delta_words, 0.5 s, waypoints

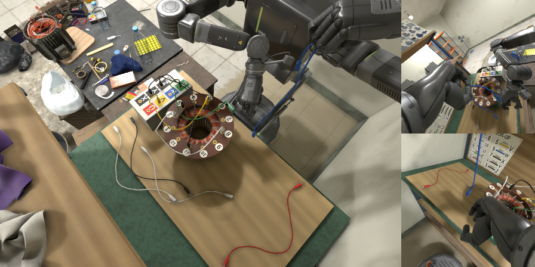R 192 679 362, 30 94 -16, -47 0 -89, 14, tips 17 26 107, 17 68 107, 6 43 74, -10 40 66, -21 39 60. L 227 329 316, -33 94 8, 92 34 -21, 0, tips 18 -40 107, 19 -51 108, 6 -45 63, -10 -43 56, -22 -41 51. Base. Camera 832, -2 93 37, 100 2 0

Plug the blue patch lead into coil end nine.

R right 0 open 1t500500500i500500500m500500499r500501499l500500500 L left 1 down 1 away 1t502482488i503516488m500500500r500500500l500500500 B500500500
